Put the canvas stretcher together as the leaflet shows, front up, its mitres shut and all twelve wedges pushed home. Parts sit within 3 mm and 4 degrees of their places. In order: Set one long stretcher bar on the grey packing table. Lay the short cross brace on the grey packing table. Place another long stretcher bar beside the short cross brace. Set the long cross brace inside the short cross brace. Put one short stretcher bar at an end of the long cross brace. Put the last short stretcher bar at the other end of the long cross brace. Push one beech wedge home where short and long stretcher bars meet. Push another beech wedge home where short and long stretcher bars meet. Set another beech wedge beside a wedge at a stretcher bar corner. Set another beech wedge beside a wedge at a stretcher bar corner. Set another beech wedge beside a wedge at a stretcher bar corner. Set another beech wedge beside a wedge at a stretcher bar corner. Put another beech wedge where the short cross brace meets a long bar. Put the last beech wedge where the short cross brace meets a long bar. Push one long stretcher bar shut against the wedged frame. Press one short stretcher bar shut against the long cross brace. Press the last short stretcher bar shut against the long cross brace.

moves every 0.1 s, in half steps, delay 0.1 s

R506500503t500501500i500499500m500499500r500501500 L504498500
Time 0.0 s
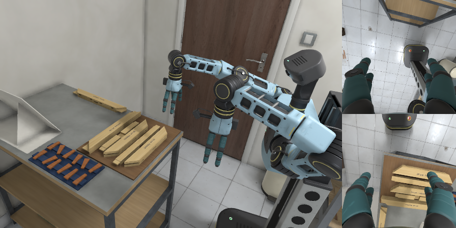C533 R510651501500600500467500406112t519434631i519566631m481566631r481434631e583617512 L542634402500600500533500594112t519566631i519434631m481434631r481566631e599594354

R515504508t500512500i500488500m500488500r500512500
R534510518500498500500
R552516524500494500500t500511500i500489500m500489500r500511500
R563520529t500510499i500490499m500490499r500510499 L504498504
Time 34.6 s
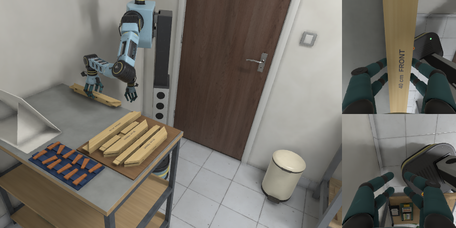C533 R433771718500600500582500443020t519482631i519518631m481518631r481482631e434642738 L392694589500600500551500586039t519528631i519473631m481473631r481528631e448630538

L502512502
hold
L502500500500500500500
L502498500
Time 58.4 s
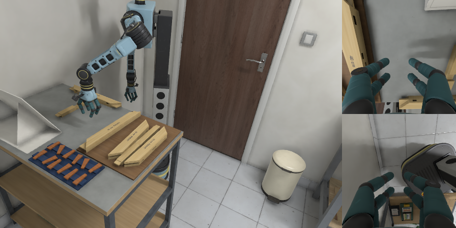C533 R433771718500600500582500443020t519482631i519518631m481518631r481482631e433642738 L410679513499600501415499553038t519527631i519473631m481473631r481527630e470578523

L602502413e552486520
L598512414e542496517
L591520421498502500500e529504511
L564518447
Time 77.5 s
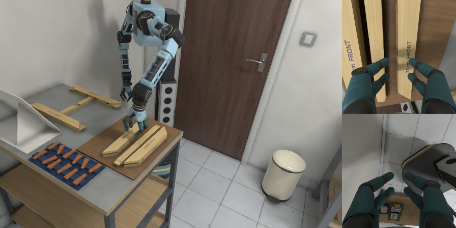C533 R424771719500600500594500466020t519482631i519518631m481518631r481482631e419642738 L469684489487599506412486546039t519527631i519472631m481472631r481528631e506581538

L576496508485508472500
L556496506490506479500
hold
hold
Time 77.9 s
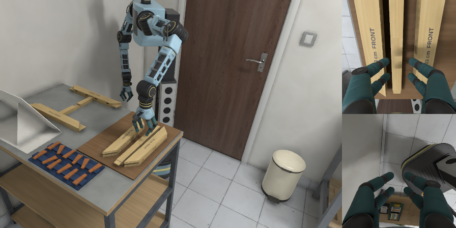C533 R424771719500600500594500466020t519482631i519518631m481518631r481482631e419642738 L479684490499600499413500550039t519527631i519472631m481472631r481528631e508578539

hold
hold
L479502470509500513500
L460504441516502524500
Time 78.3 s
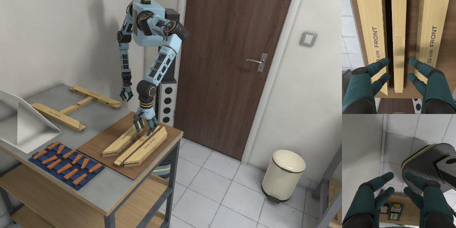C533 R424771719500600500594500466020t519482631i519518631m481518631r481482631e419642738 L479684490500600500413500550039t519527631i519472631m481472631r481528631e508577539

L458512443513502526500
L472518463
L487522487
L498522498
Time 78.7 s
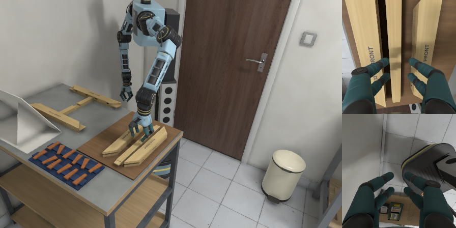C533 R423771719500600500594500466020t519482631i519518631m481518631r481482631e419642738 L473687481488599507414486550039t519527631i519472631m481472631r481528631e500585535

L502520502
L502520502
L500514502
R500500500
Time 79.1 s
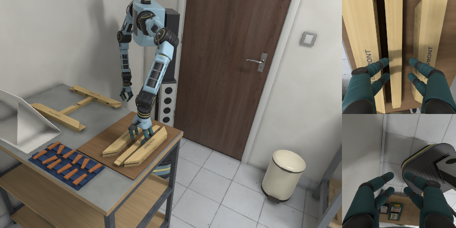C533 R424771719500600500594500466020t519482631i519518631m481518631r481482631e419642738 L473690482488599507415486550039t519527631i519472631m481472631r481528631e498586534

L504500498
L510498497
L515498496
L515498496
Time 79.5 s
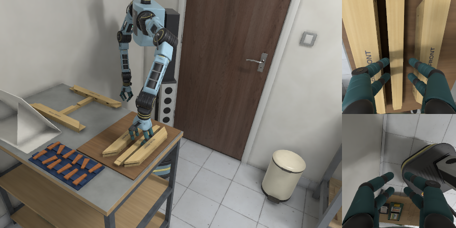C533 R423771719500600500594500466020t519482631i519518631m481518631r481482631e419642738 L474690481488599506414486550038t519527631i519473631m481473631r481528631e497587534

L515500494
L513500493
L510498497
L506496499i500499500
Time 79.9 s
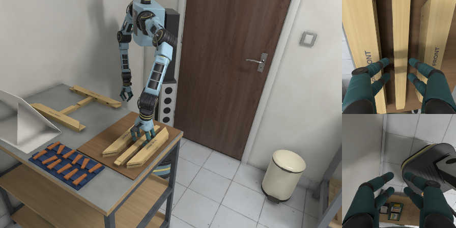C533 R423771719500600500594500466020t519482631i519518631m481518631r481482631e418642738 L476691480488599506415486550038t519527631i519473631m481474631r481528631e496587534

L504484502m500498501
L503472506500500498500
L508466523497500494500m500499500
L512468540493498487500
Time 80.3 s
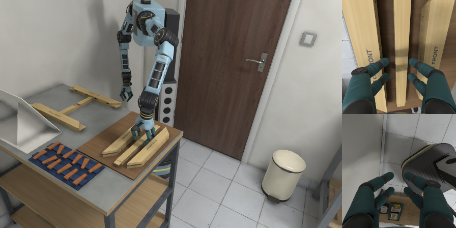C533 R423771719500600500594500466020t519482631i519518631m481518631r481482631e418642738 L477688480489599506414487550039t519527631i519472631m481472631r481528631e500585535

L514472556490498483500
L513478562488498481500
L509484547491498487500
L505492527
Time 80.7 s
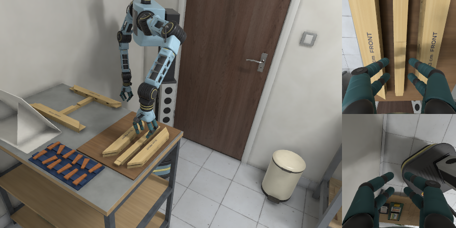C533 R424771719500600500594500466020t519482631i519518631m481518631r481482631e418642738 L479684489499600500413499549039t519527631i519472631m481472631r481528631e507577539

hold
hold
hold
hold
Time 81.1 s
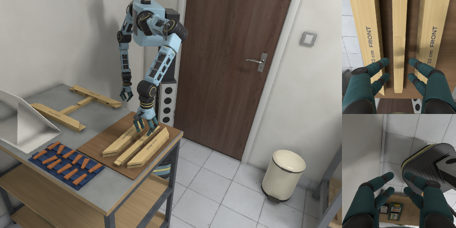C533 R423771719500600500594500466020t519482631i519518631m481518631r481482631e418642738 L479684490500600500413500549039t519527631i519472631m481472631r481528631e508577539

L500516504
L500534504500500498500
L500548502
L500548500
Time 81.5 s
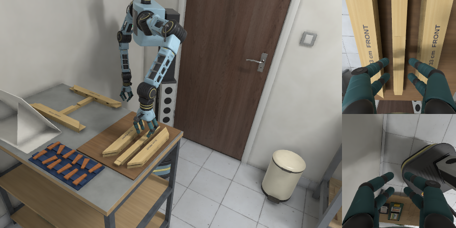C533 R424771719500600500594500466020t519482631i519518631m481518631r481482631e418642738 L479688490500600500413500549039t519527631i519472631m481472631r481528631e505579537

L500542500
L502534502
L502520502
hold
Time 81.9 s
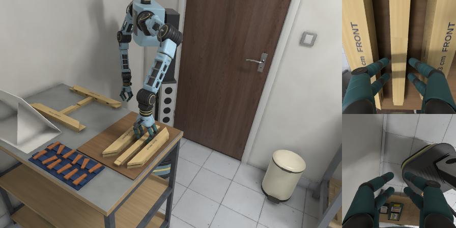C533 R423771719500600500594500466020t519482631i519518631m481518631r481482631e418642738 L479694490500600500413500549039t519527631i519472631m481472631r481528631e502582536

L500502502
hold
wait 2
Lt500494500i500505500m500510500r500495500
hold
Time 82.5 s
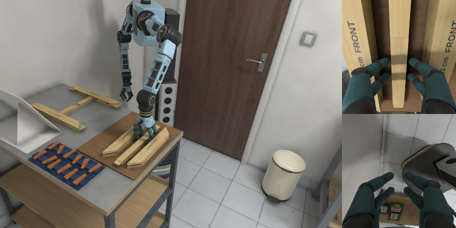C533 R423771719500600500594500466020t519482631i519518631m481518631r481482631e418642738 L479695490500600500413500549038t519527632i519473631m481473631r481527631e501582535

Lt500494500m500505500r500495500
Lt500495500i500505500m500504500r500495500
Lt500499499i500505500m500499500r500495500
Li500505500r500495500
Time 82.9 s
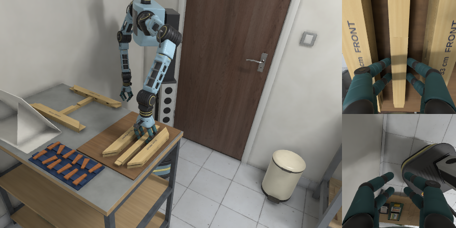C533 R423771719500600500594500466020t519482631i519518631m481518631r481482631e418642738 L479695490500600500413500549028t519522631i519478631m481478631r481522632e501582535

Lt500488496i500515495m500517494r500484494
Lt500477491i500529486m500532485r500470486
Lt500472487i500537478m500539477r500462478
Lt500475489i500535481m500537480r500465481
Lt500477490i500533483m500534482r500468483
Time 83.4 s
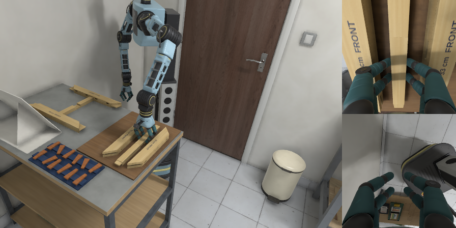C533 R423771719500600500594500466020t519482631i519518631m481518631r481482631e418642738 L479695490500600500413500549023t519519630i519480631m481480631r481520631e501582535

Lt500478491i500532484m500533484r500469484
Lt500479491i500531484m500532484r500470484
Li500530485r500470485
L502488502t500480492m500531485
L502472502r500471485
L491452509500498500500
L476432519500492500500
L452430537500482500500
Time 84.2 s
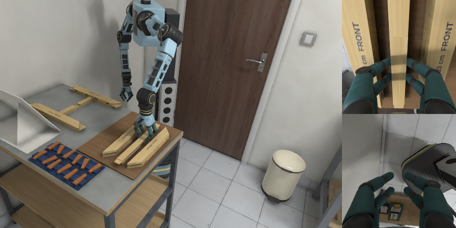C533 R423771719500600500594500466020t519482631i519518631m481518631r481482631e418642738 L479691491501600500413500548024t519519630i519480631m481480631r481520631e504579537

L424444554500470500500
L402466568500462500500
L391480575500458500500
L387490578500456500500
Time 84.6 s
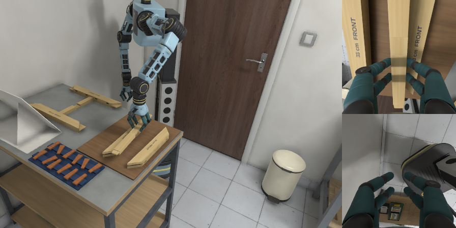C533 R424771719500600500594500466020t519482631i519518631m481518631r481482631e418642738 L467682499501600500406501533024t519519630i519480631m481480631r481520631e505574538

L387492578500456502500
L389494580500456502500
L389494580500456502500
L389496580500456500500
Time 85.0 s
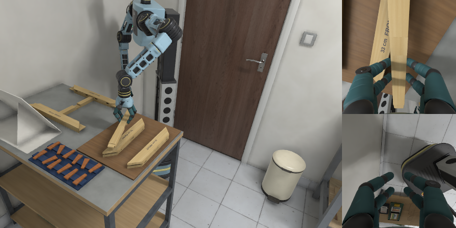C533 R423771719500600500594500466020t519482631i519518631m481518631r481482631e418642738 L448681511501600500400501509024t519519630i519480631m481480631r481520631e499577535

L387498580500456502500
L387500578500456502500
L387500578500456502500
L389502578500456502500
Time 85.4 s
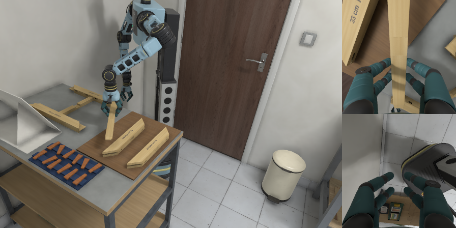C533 R423771719500600500594500466020t519482631i519518631m481518631r481482631e418642738 L429681523501600500401501484024t519519630i519480631m481480631r481520631e490584532

L389504578500456502500
L389506580500456500500e408556496
L389504580500456500500e403552502
L389504578500456502500e398548509
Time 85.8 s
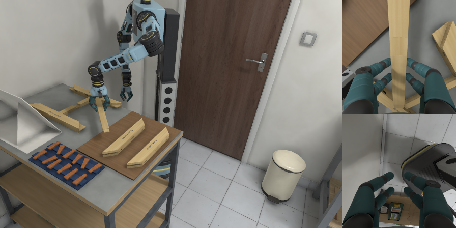C533 R423771719500600500594500466020t519482631i519518631m481518631r481482631e419642738 L410682536501600500408501460024t519519630i519480631m481480631r481520631e476593531

L389506578498456502500
L389508578498456502500
L389508580500456502500
L389508580500458502500
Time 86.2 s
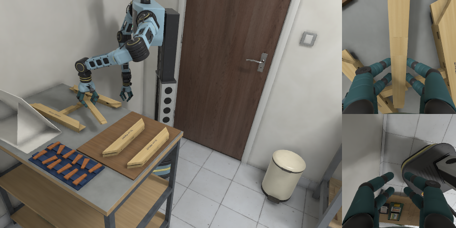C533 R423771719500600500594500466020t519482631i519518631m481518631r481482631e419642738 L392684548501600500421501438024t519519630i519480631m481480631r481520631e459601534

L391510579500458502500
L393510579500458502500
L395512577498458502500
L413518563498466502500
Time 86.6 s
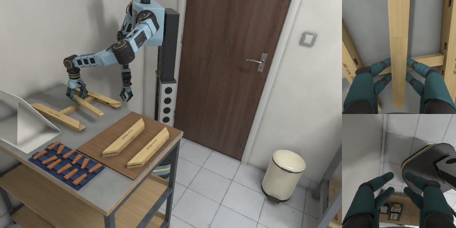C533 R423771719500600500594500466020t519482631i519518631m481518631r481482631e419642738 L376686559501600500436501423024t519519630i519480631m481480631r481520631e446606540

L448530539498478502500
L478534518
hold
hold
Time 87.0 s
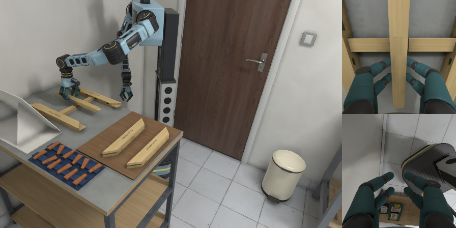C533 R423771719500600500594500466020t519482631i519518631m481518631r481482631e419642738 L364691567501600500449500414024t519519630i519480631m481480631r481520631e434611550

hold
L502500500500500500500
hold
Lt500481493
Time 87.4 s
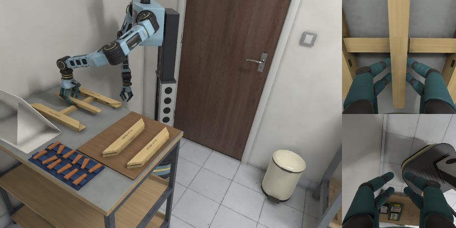C533 R423771719500600500594500466020t519482631i519518631m481518631r481482631e419642738 L364691567500600500449500414024t519519630i519480631m481480631r481520631e434611550

Le496494500
Le486480498
Le482464496
Le476452497
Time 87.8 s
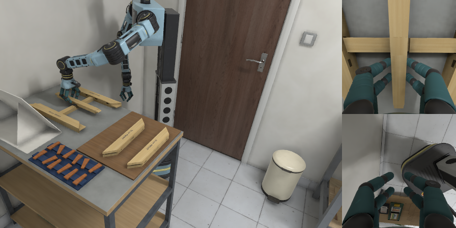C533 R423771719500600500594500466020t519482631i519518631m481518631r481482631e419642738 L364692567500600500449500414024t519519631i519480631m481480631r481520631e433609549

Le472448501
Le469446505
Le469446509
Le471454511
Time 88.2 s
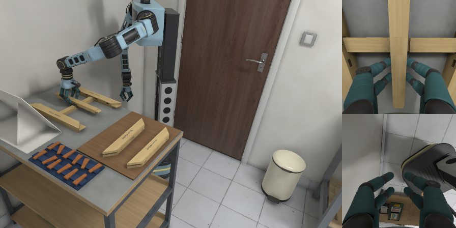C533 R423771719500600500594500466020t519482631i519518631m481518631r481482631e419642738 L364692567500600500449500414024t519519631i519480631m481480631r481520631e429600549

hold
Lm500530485r500472486
hold
hold
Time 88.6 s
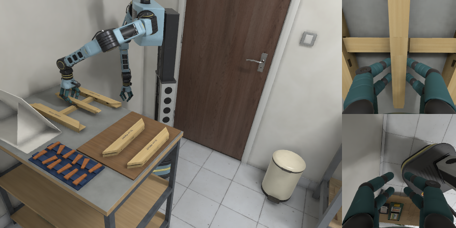C533 R423771719500600500594500466020t519482631i519518631m481518631r481482631e419642738 L364692567500600500449500414024t519519631i519480631m481480631r481520631e427596550

L500498500
L496498498500500498500
L490498495
L490498495
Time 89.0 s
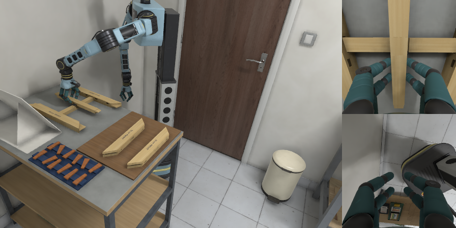C533 R423771719500600500594500466020t519482631i519518631m481518631r481482631e419642738 L363691567501600500449500414024t519519631i519480631m481480631r481520631e427597551

hold
L500504498
L502510498498500500500
hold
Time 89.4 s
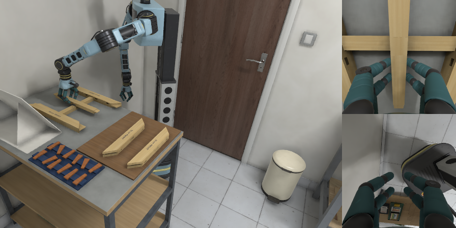C533 R423771719500600500594500466020t519482631i519518631m481518631r481482631e419642738 L362692566501600500449500414024t519519631i519480631m481480631r481520631e426597552

L502506500
hold
hold
hold
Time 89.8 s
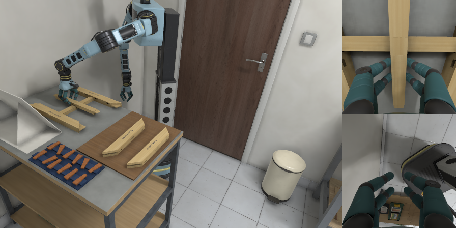C533 R423771719500600500594500466020t519482631i519518631m481518631r481482631e419642738 L362693566501600499449500414024t519519631i519480631m481480631r481520631e426598552

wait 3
L504496500
Lt500482493i500530484
hold
hold
L504502498m500531485r500471486
L506504497
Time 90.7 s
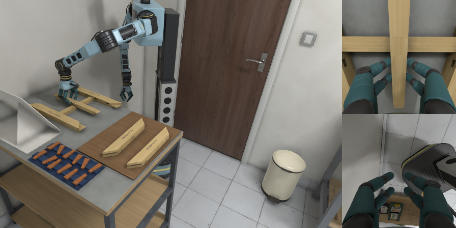C533 R423771719500600500594500466020t519482631i519518631m481518631r481482631e419642738 L363693566501600499449500414024t519520631i519480631m481480631r481520631e426598552

hold
L504502498
L502504500
L502508500
